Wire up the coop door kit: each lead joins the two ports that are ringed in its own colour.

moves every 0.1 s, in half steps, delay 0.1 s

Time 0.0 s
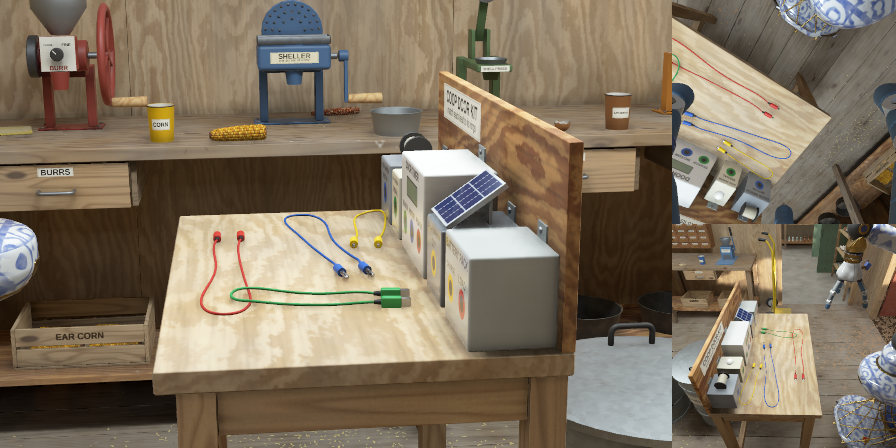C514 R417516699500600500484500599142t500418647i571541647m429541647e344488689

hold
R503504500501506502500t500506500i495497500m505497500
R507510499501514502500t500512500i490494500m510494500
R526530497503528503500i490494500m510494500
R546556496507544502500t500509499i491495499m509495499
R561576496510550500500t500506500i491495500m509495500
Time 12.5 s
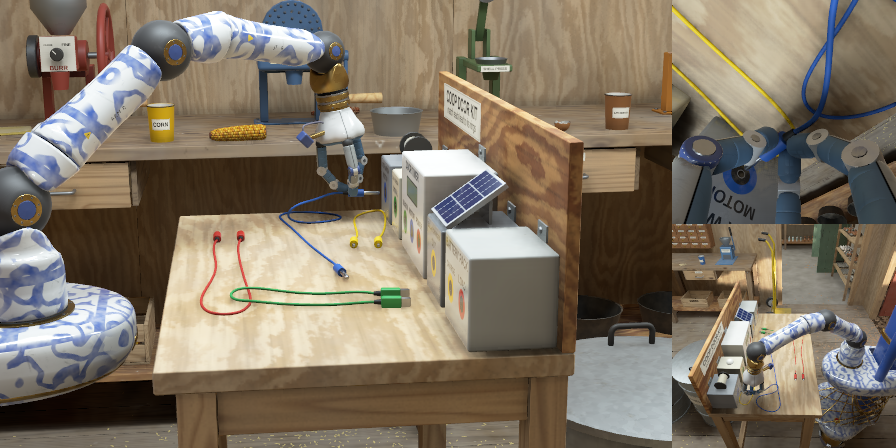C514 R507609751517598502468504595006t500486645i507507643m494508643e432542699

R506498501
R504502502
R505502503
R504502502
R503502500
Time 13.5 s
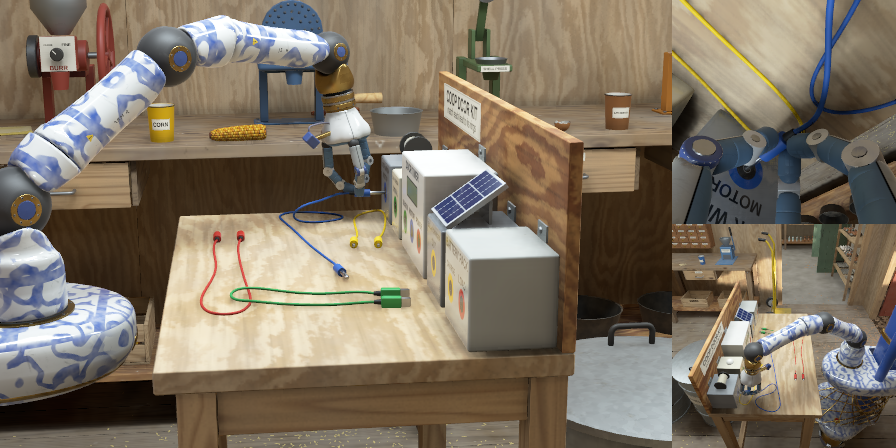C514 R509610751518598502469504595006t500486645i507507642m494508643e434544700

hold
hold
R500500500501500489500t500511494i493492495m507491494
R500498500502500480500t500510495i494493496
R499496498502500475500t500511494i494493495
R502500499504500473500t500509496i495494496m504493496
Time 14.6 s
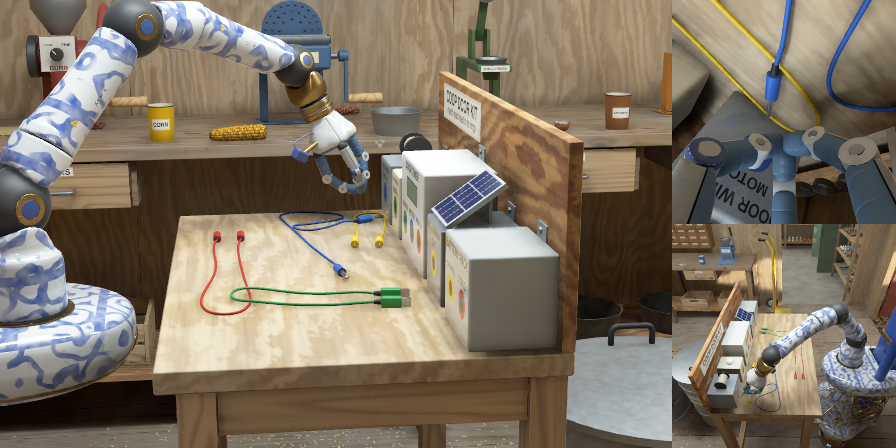C514 R510609751547588506470510595003t500490645i509504644m493504644e420532698

R502500499t500499500m499501501
Rt500507497i491495496m508495496
Rt500501500i498499500m501500500
Rt500500501m500500501
Rt500496501i503502501m497502501
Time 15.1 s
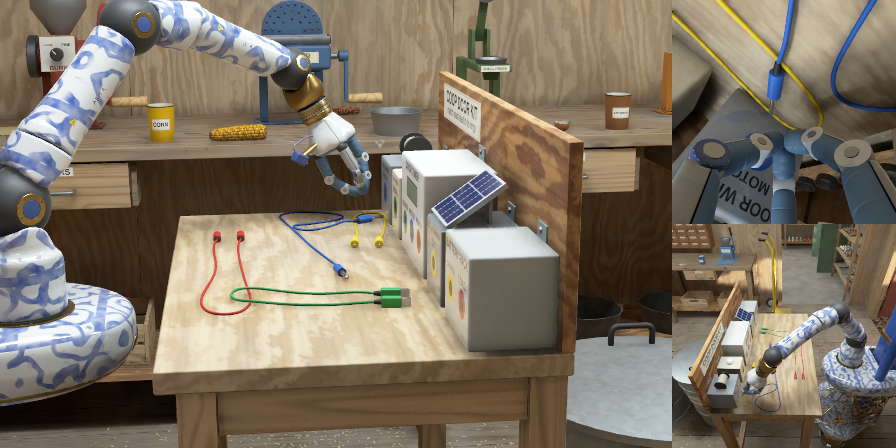C514 R510609751548587506470510595000t500492646i507504645m493504645e420532698

R499490498t500492500i507504500m493504500
R500478497t500489500i510506500m490506500
R501472492499494508500
R500474484498486523500
R499486480498474525500
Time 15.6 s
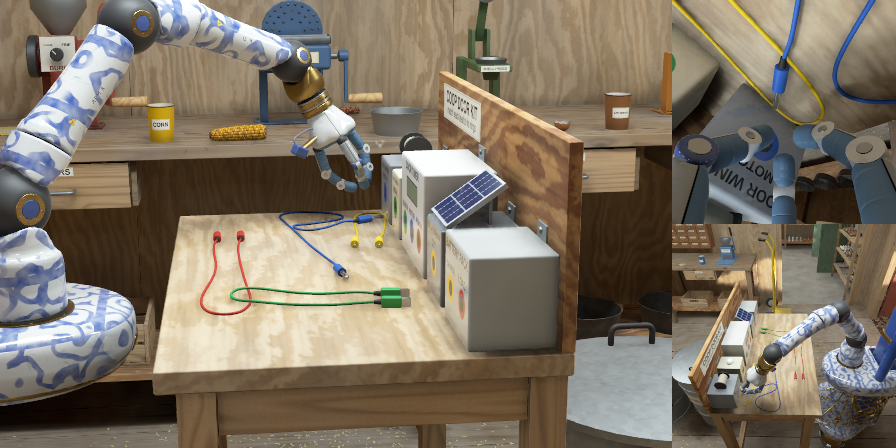C514 R510605750546589506468509594021t500481647i516509646m484509646e420531696

R500502482499462521500
R500510484500458518500
R501514486497460515500
R500516490495474512500
R499520493496488508500
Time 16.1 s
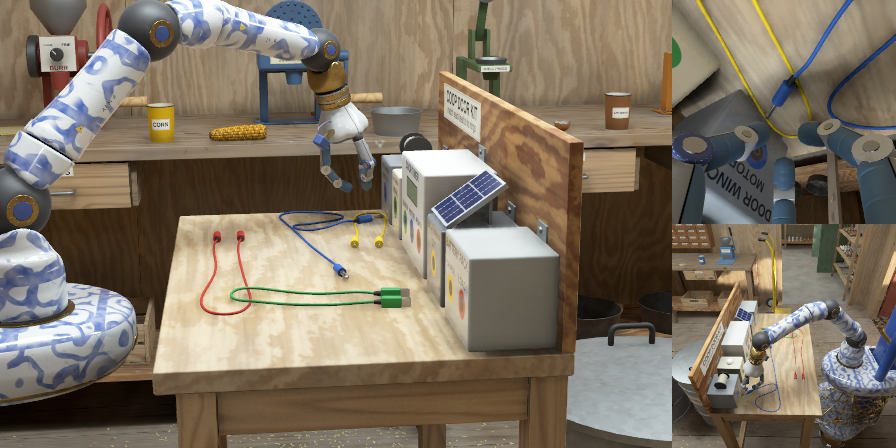C514 R510606746524596515438503579026t500479647i518511646m482511646e430534688

R499514496498496504500
hold
R500500500
hold
Rt500498500i501500500m499500500
R502510499500502500500
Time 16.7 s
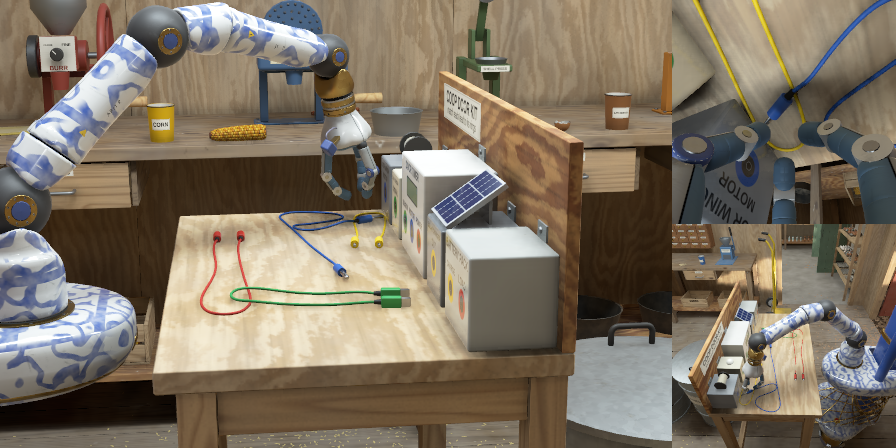C514 R509609745520597515434502575026t500479647i518511646m482511646e432536688

R505524496
R506540495
R503554495500502500500
R502548496
R500532497
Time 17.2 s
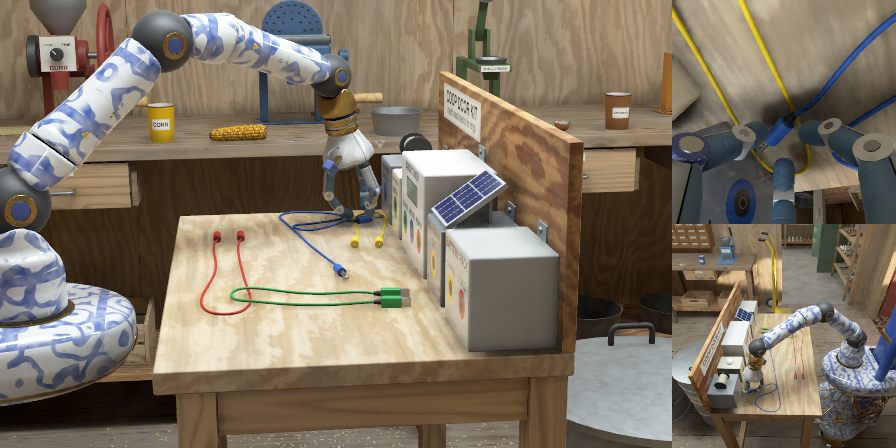C514 R510620744520597514435502576028t500477647i518510646m481511646e434538689

R502516499500500500500i501501501
R503514500t500501500m501500500
hold
Rt500508497i496497499m510494496
Rt500516493i487491493m519489489
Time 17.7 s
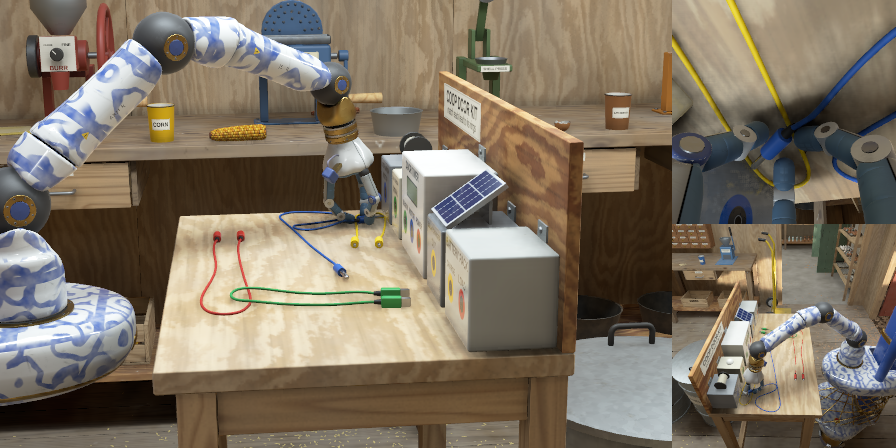C514 R510621744520597514435502576023t500479646i514509643m483510646e435538689

R503512500t500521489i480487487m525485483
Ri482489489m519489487
R498510501m514489490
Rt500516492
R500512503
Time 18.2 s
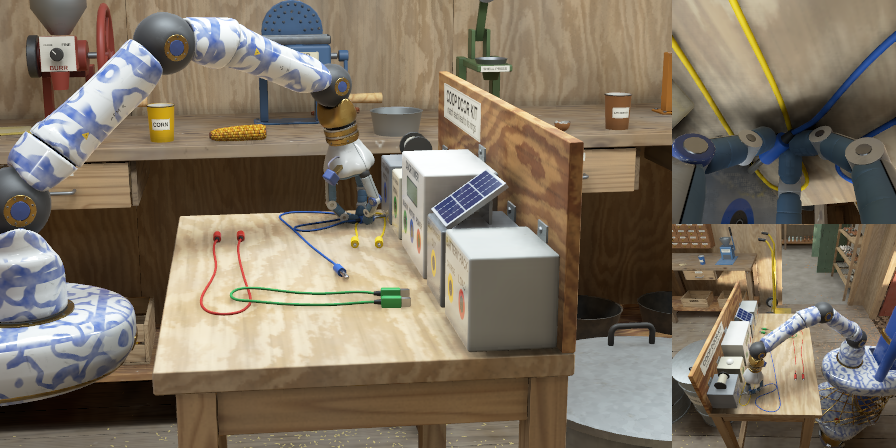C514 R511621743520597514435502576008t500484643i509508642m497508640e435538689

Ri484489489
R500514503
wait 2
R494510502
R488502502
R479490499
R472474497
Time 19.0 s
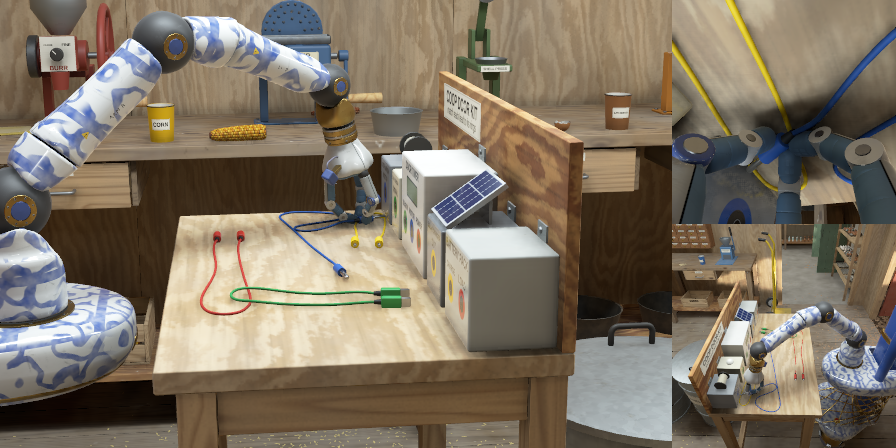C514 R509621744520597514435502576008t500484644i509508642m497507641e433536688

R477462498t500513494i488491492m507490494
R489460499t500511496i491492494m504492496
R497470500
R500482500t500512495m505492496
R500490500i490492494
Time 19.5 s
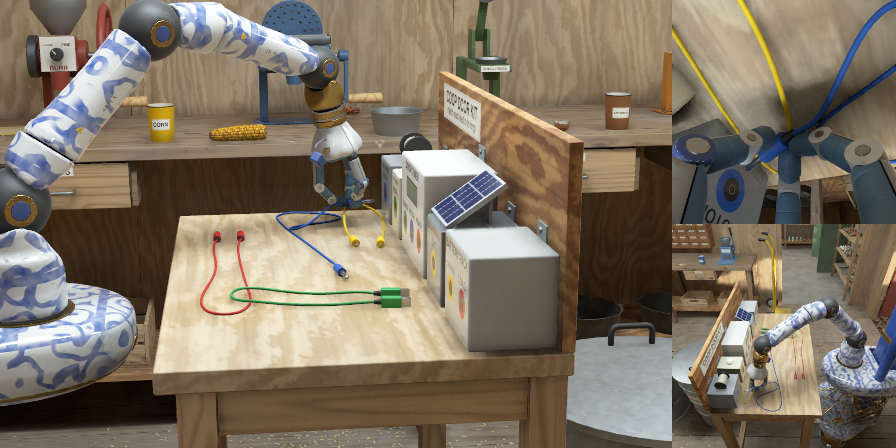C514 R505613743520597514435502576008t500484645i509508643m496507641e430533687

hold
Rt500513494m506491495
hold
hold
R495488504500508500500
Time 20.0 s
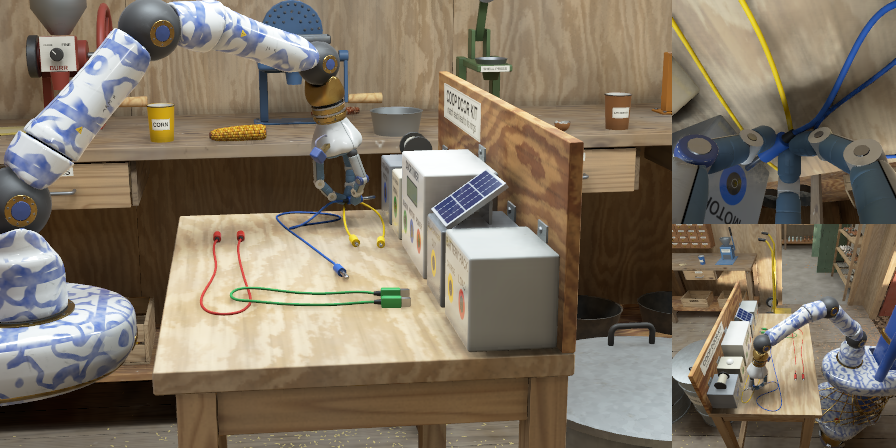C514 R505612743520597514435502576008t500484645i509508643m496507642e430533687

R489474509500518500500i489491493m507491495
R478474521497530500500
R473482530497542500500
R488500533497542500500t500515493i488490491m508490493
R509516526497536500500t500517492i486489490m511489491
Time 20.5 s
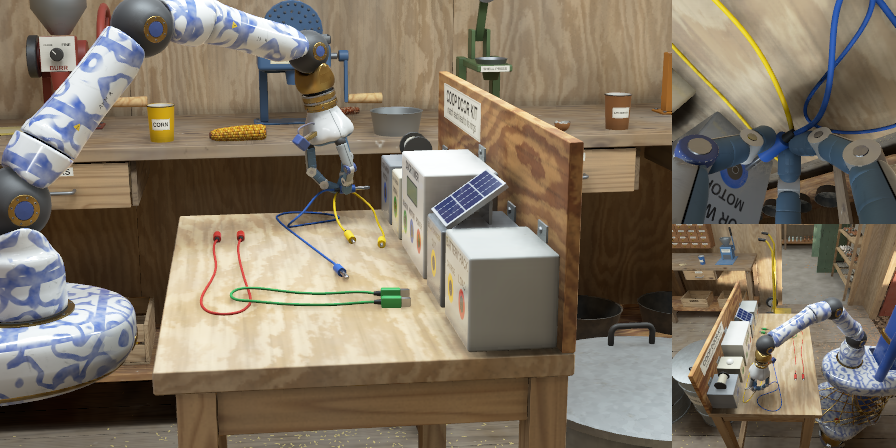C514 R501607747522597508454503589008t500484645i509508644m496507642e425532691

R518520516497522500500t500515493i487489491m509490493
R516512507500510500500t500514494i489490493m508490494
R510506502i489490492
Ri488490492
hold
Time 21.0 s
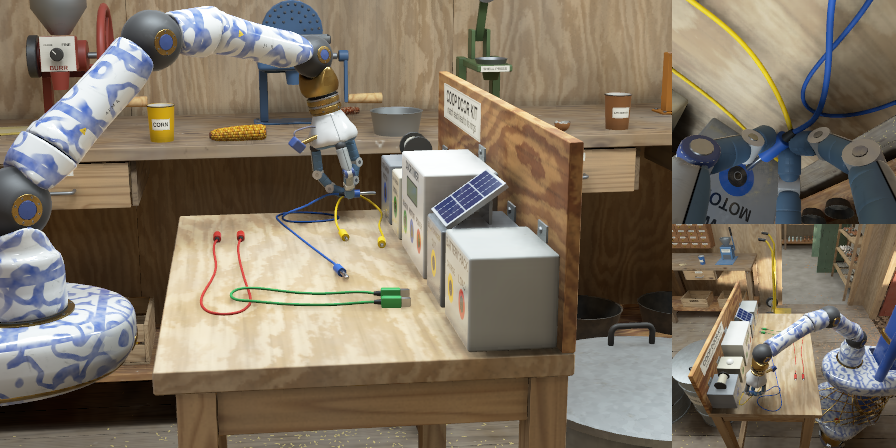C514 R504611751523597503472504596008t500484646i509508644m496507643e428538698

Rt500515493m509490493
hold
R504496499
R510494500500502500500
R513494500
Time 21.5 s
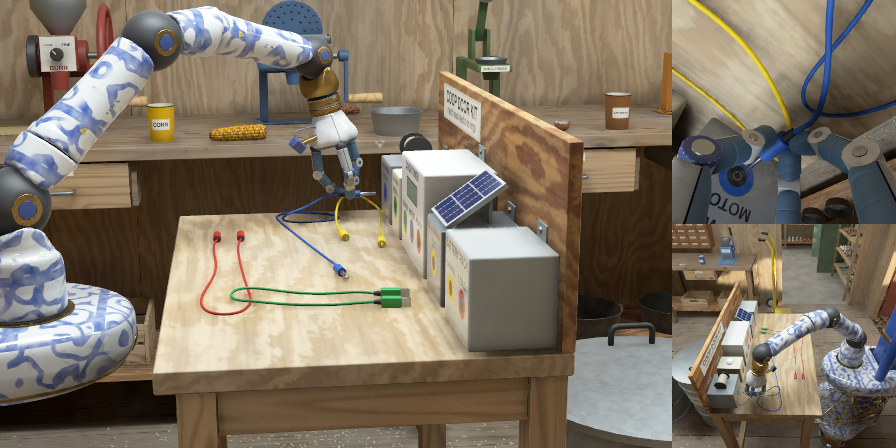C514 R505610751523597503471504596008t500485646i509508644m496508643e429538698

R513496500
R510498500
R507500499
R506500501
R505502503
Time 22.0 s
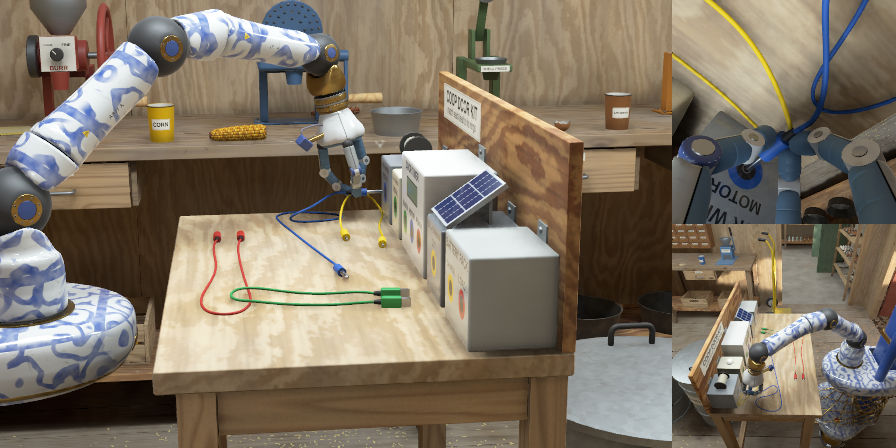C514 R508610751523597503472504596008t500485646i509508644m496508643e431540698

hold
R503502500
R503500500
R503500500
R504498502
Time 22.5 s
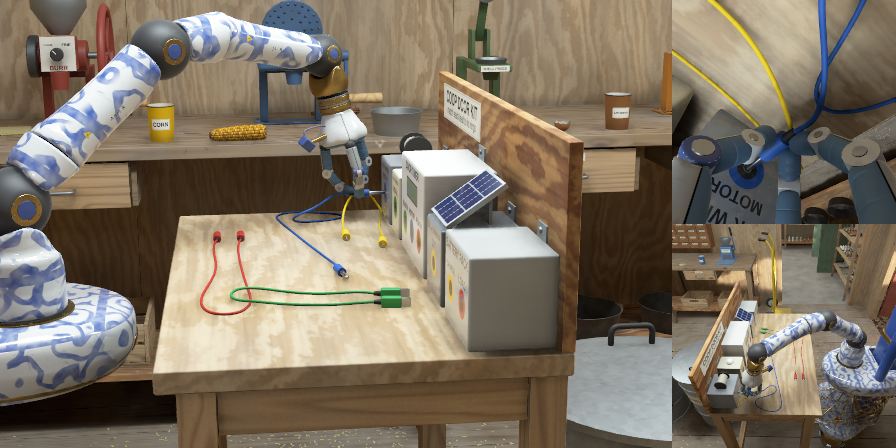C514 R509610752523597503472504596008t500485646i509508644m496508643e432541699

R506498501
hold
hold
hold
R500498500501502486500i488490492m508490493
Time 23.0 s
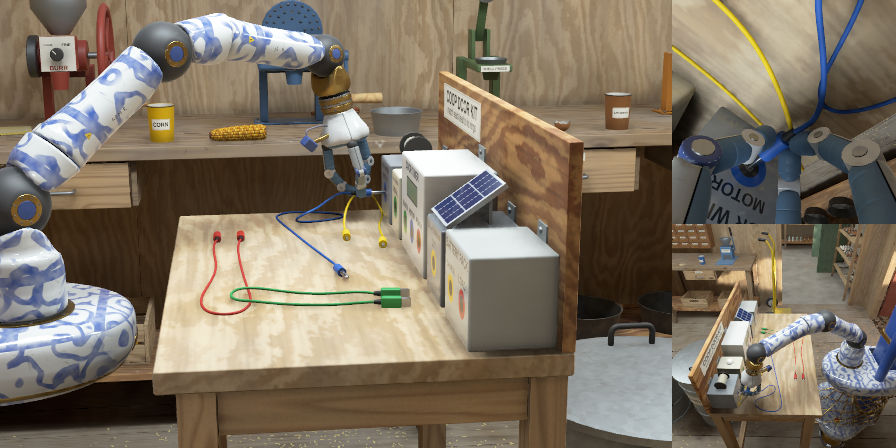C514 R510610752523597503472504596008t500485646i509508644m496508643e432542699

R500498500502502475500t500514493i489491493m507491494
R496498498503500469500m507490494
R499500498503500466500t500516492i487490491m509489492
R499498498503500466500t500517491i486489490m511488491
R500498500503500469500i485488489
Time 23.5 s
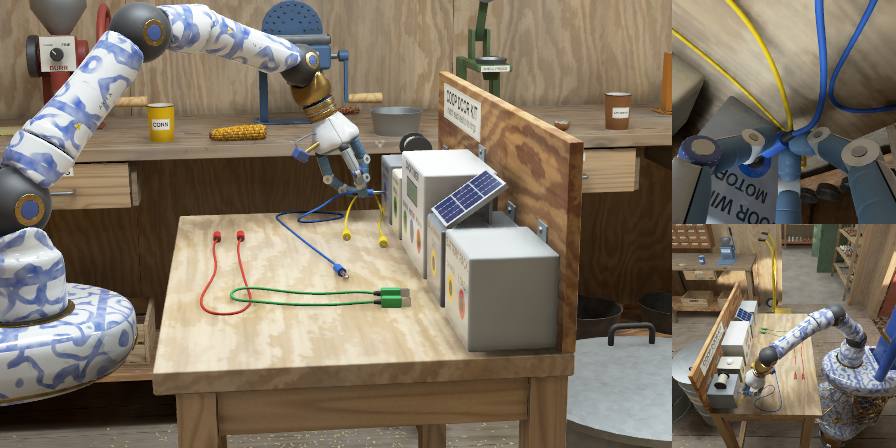C514 R510610752544590505474508596008t500485646i509508644m496508643e422533698

R502498499504500476500
R500500500502500483500t500515493i488490492m508490493
Rt500512495i491492495m504492496
R503500500500500500500
hold
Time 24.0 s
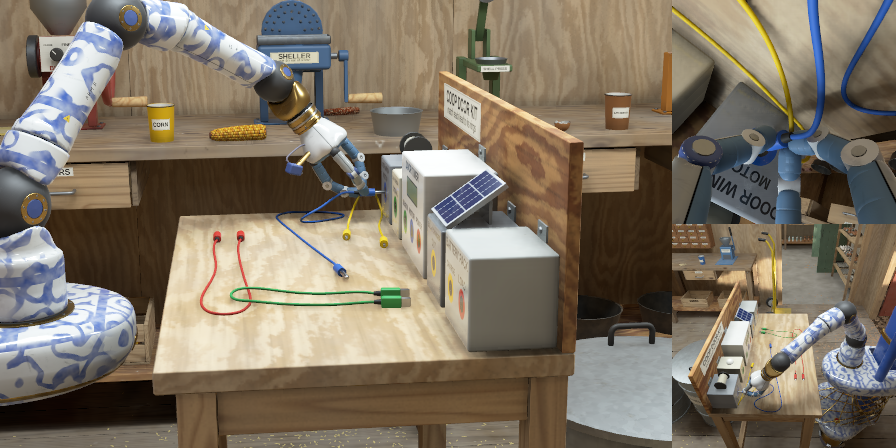C514 R510610752560580507475511596007t500485647i509507645m497507643e415530700

Rt500515493i488491492m507491494
Rt500516492i486490491m509490493
Rt500518491i485489489m511489491
Rt500521489i481487486m514486488
R506500501t500528482i473482476m522481478
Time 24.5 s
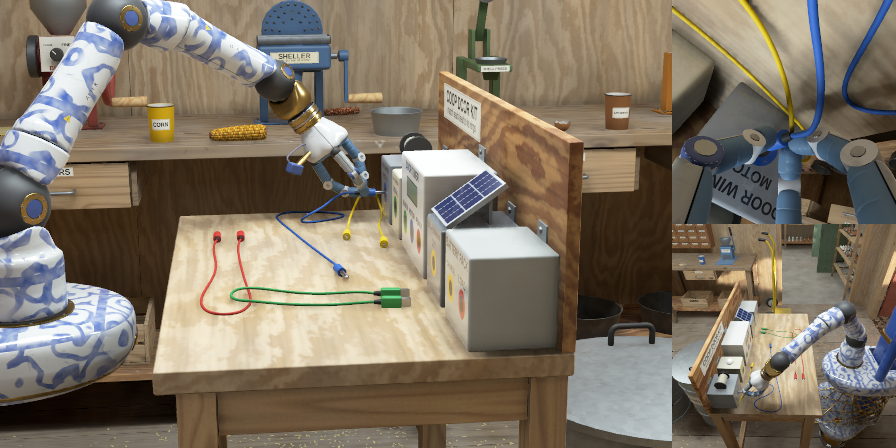C514 R511610752560580507475510596007t500485647i509508645m497507643e415530700

R508500501t500529481i472481474m523480477
R511500501i471481474
R514500501i471481474
R514500501
R514500501
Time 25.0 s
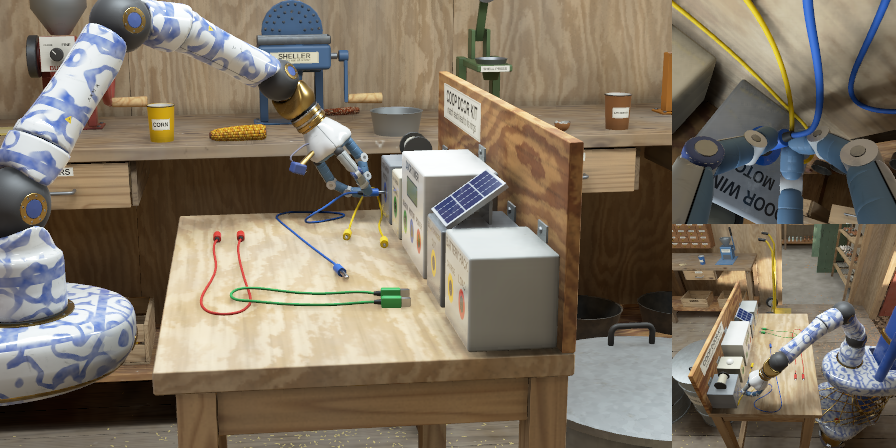C514 R513610752560580507475510596006t500487646i509507645m499508642e416531700

R517500502
R520502502
R521502501
R523504502
R520504502
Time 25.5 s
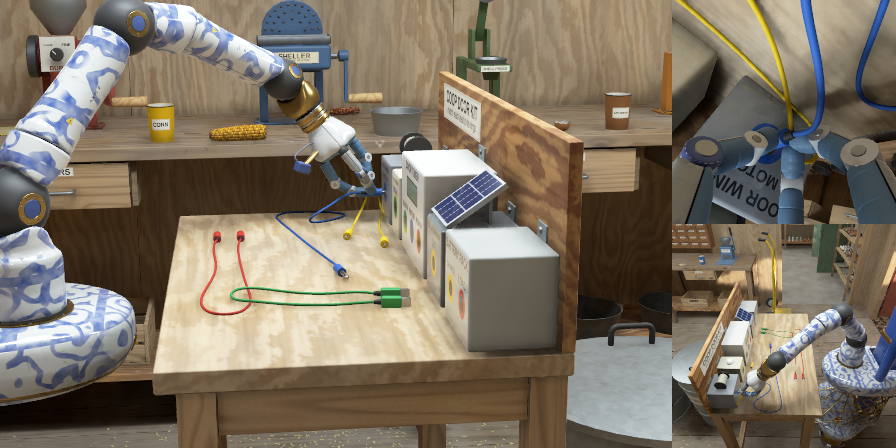C514 R515610752559580506476510596006t500487646i510507645m500508642e418532700

R520504502
hold
hold
hold
R510502500t500524486i473483479m516482483
R506500501t500521488i476485482m513484486
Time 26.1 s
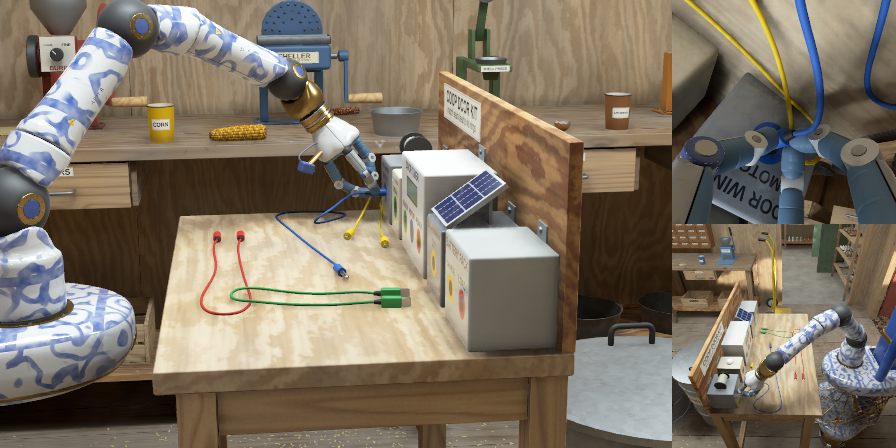C514 R516610752559580506476510596007t500487645i510507645m500508642e419533700

R500500500t500519490i478486485m511485489
R499500498t500518491i480487486m510486490
R499500498t500517491i482488487m509487491
R499500498t500515492i484489489m507488492
Rt500511495i490492494m502491497
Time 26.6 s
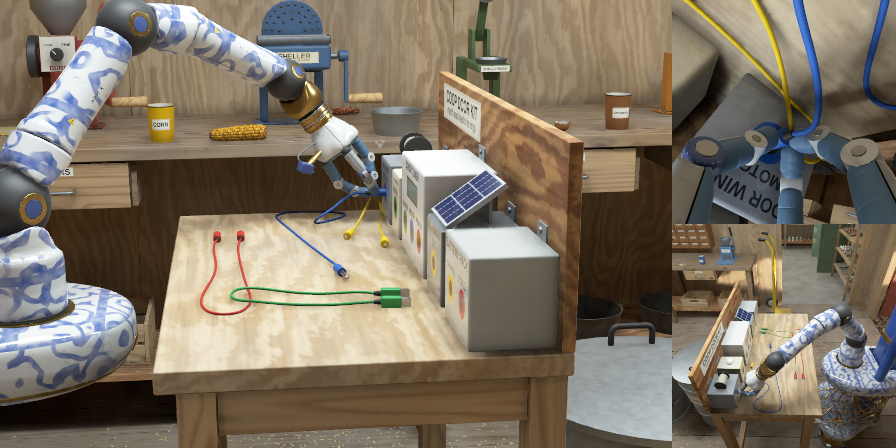C514 R515610752560580507476510596007t500487646i510508645m499508643e418532700

Rt500506497i495495497m497494500
Rt500506498i496496498m497495501
hold
Rm499497499
Rt500503498i499497498m497498500
Rt500497499i504500500m491502502
R498500501t500493500i508502501m487504503
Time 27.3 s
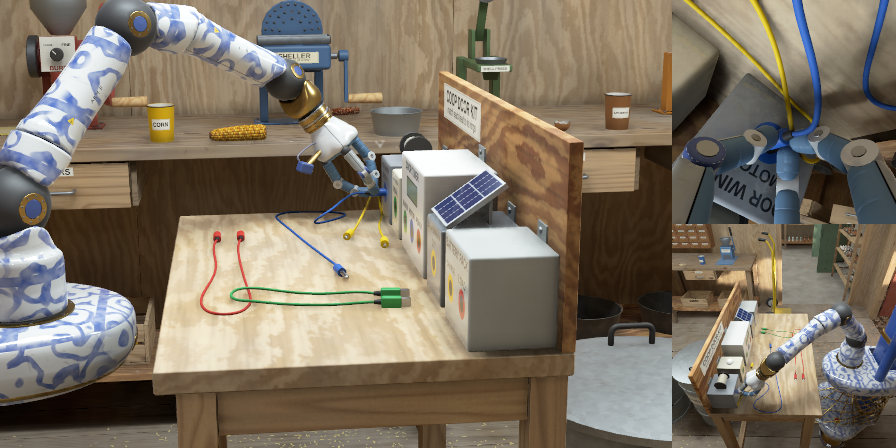C514 R515610752560580507475510596008t500486647i510509646m494506644e418532700

Rt500493500i509502501
Rt500494500i508502501
Rt500498500i503501500
hold
hold
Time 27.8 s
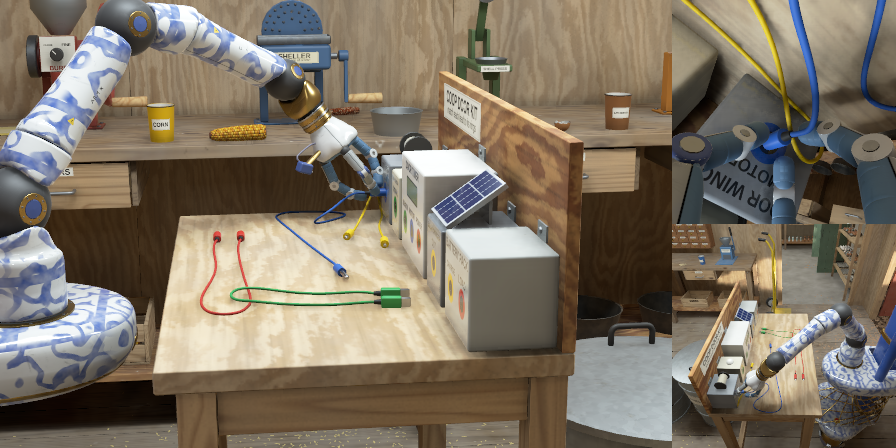C514 R515610752560580507475510596027t500478647i519511646m482511647e418532700

hold
R497496500
R493492501500502500500t500501500i499500500
R490482498501506502500
R488470489501512504500
R485456463501526507500e482488497
R482448437500540510500
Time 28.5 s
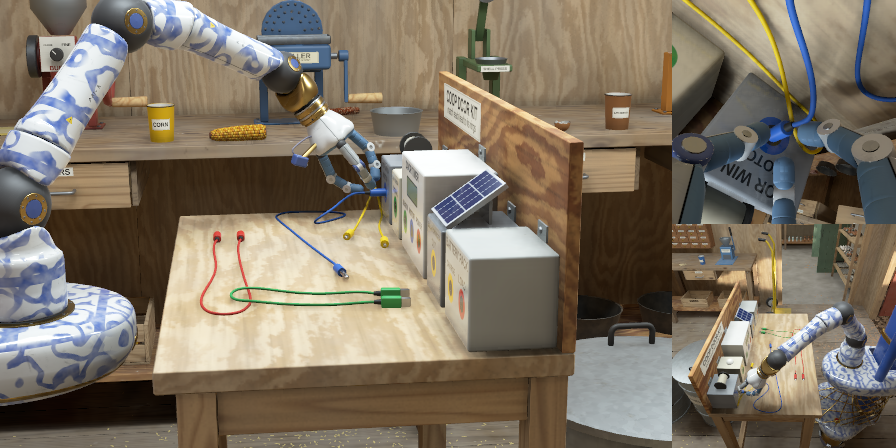C514 R513606751559581504480510598026t500479647i518511646m482511647e416530699

R482454416503546513500
R488466401503546513500
R490478394503546513500
R489488392505546512500
R493492389505544512500
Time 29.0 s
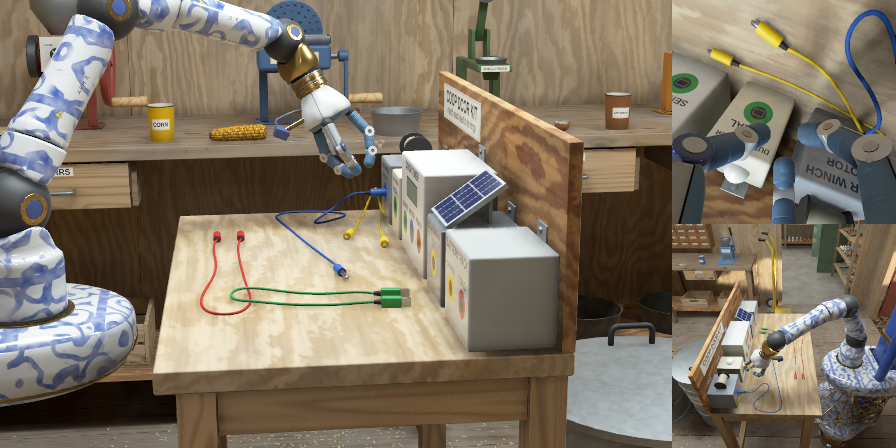C514 R508595725546587483524506597026t500479647i518511646m482511647e412524692

R493498389506544511500
R495502390506544511500
R496506392508544509500
R496512392508544509500
R496516392509544508500
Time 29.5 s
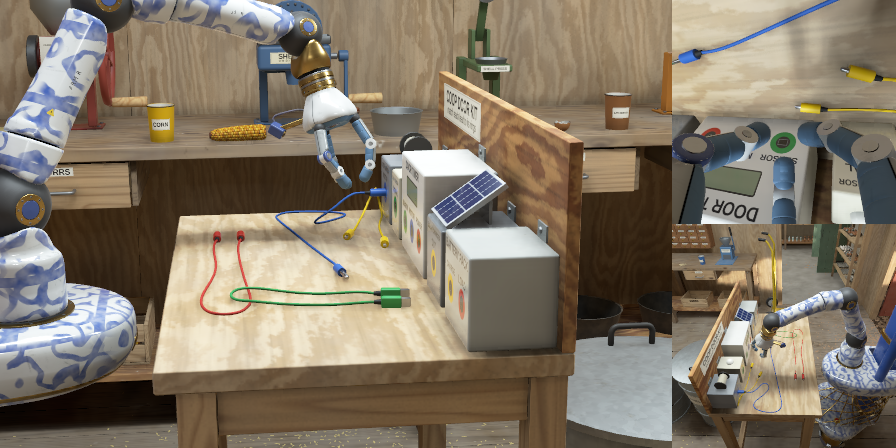C514 R506595697530592474557504582026t500479647i518511646m482511647e413522685

R496520392509544508500
R497528396511546507500
R498536410509544505500
R499540430509538505500
R498536457507528502500
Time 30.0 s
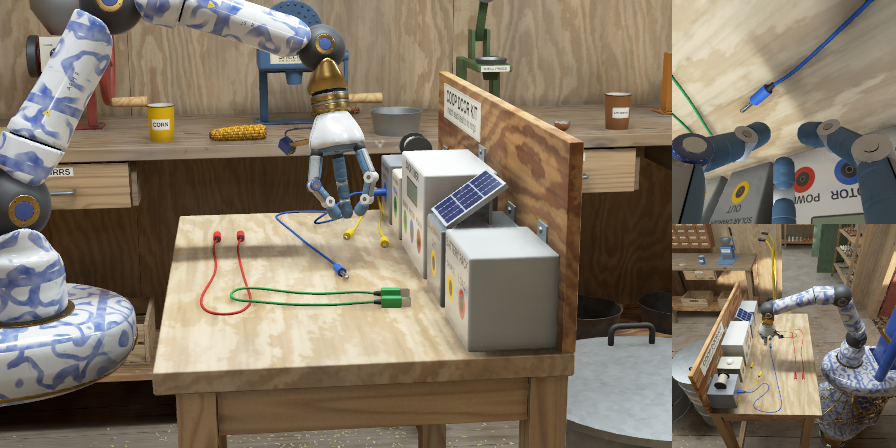C514 R504602669513596474586502551026t500479647i518511646m482511647e418522678

R499526480504518502500
R501512494
R502504499500502500500
hold
hold
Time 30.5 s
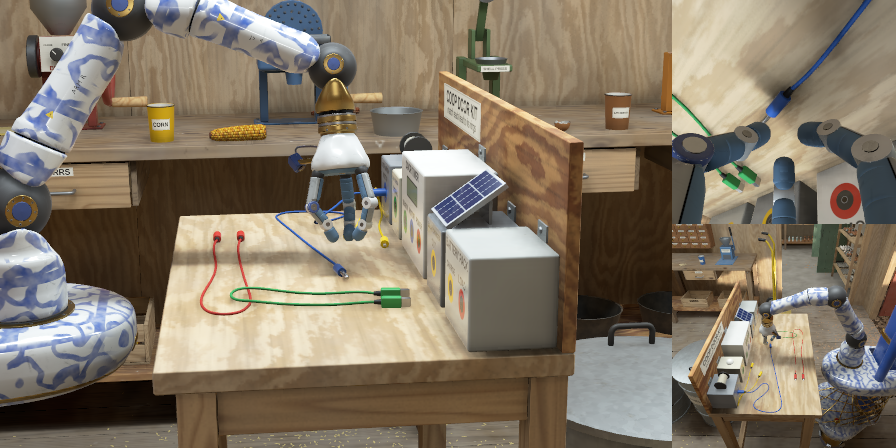C514 R504608663507597477593502537026t500479647i518511646m482511647e422524677

R494512499500502500500t500498500i501501500m499501499e499500508
R490530498
R490546498502502499500m499501500
R493554498i501500500
R496544498500502500500
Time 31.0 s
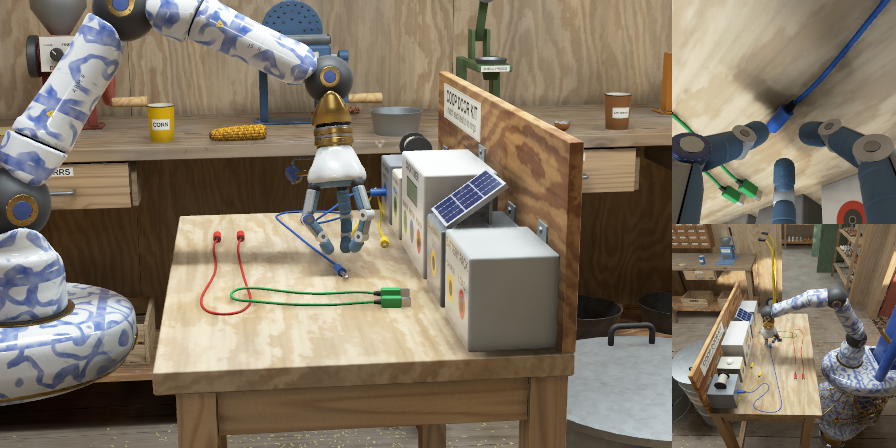C514 R502616662507597477594501535029t500477647i519511646m481511646e423525679

R497528500
R497514500
Rt500502500i502500502m501499500
R499510496t500506498i498497500m507495497
Rt500514494i489492495m517490491
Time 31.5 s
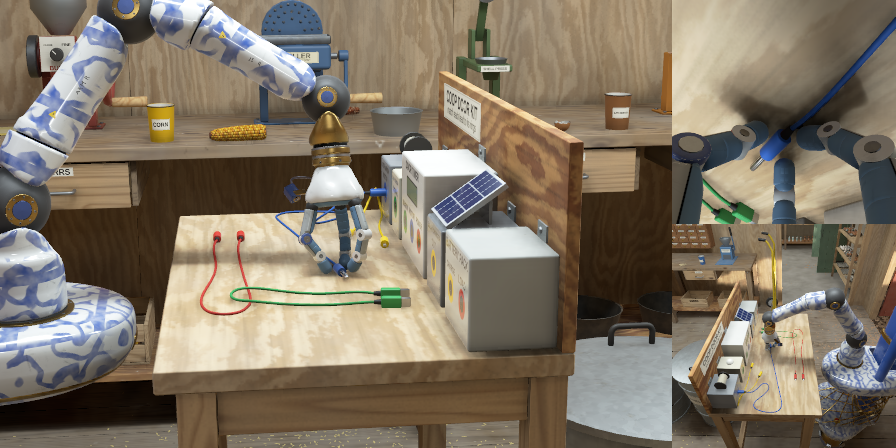C514 R502621663507597477594501535026t500478646i515510644m481511647e424525679

Rt500520490i481487488m525485484
R502508499t500518491i482488488m521488486
Rm514489491
R502508499i486489490m513488490
R502510499
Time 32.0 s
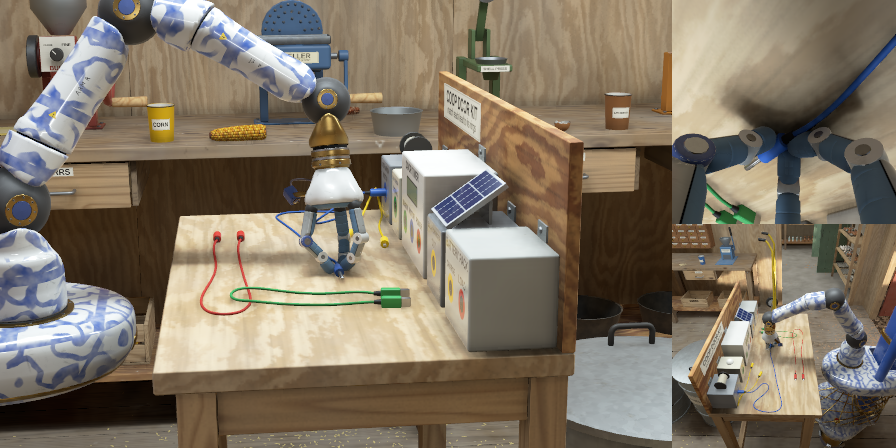C514 R502621662507597477594502535007t500484644i508507641m495507641e424526679

Ri485489490
R503512500
hold
hold
R503508500
R503502500
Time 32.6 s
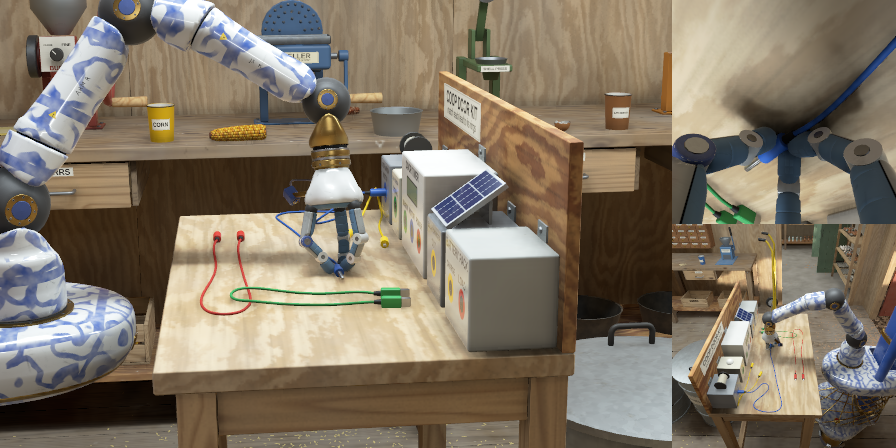C514 R501621662506597477594502535007t500485643i508507642m496507641e424526679

R503490500
R502474499
R499462498t500512495i491492494m507491494
R500460500i492493495m506492495
R500468500
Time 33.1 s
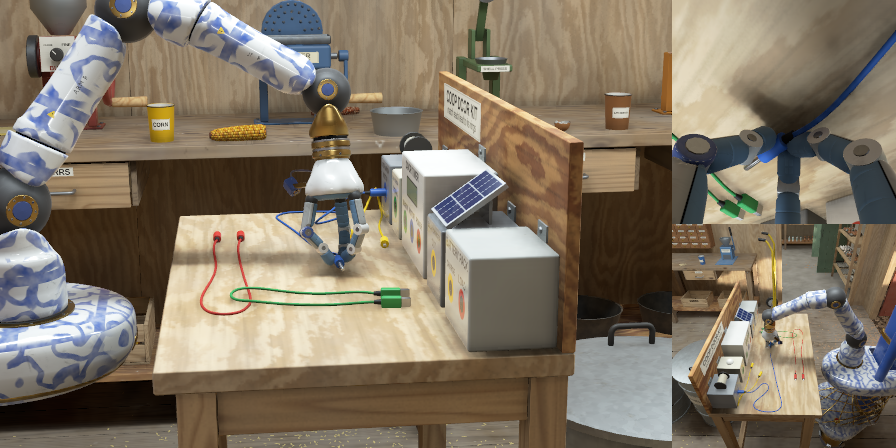C514 R502615662507597477594501535007t500484645i508507642m495507642e422524678

R500480500i491492494m507491494
R500490500
hold
hold
R502486506
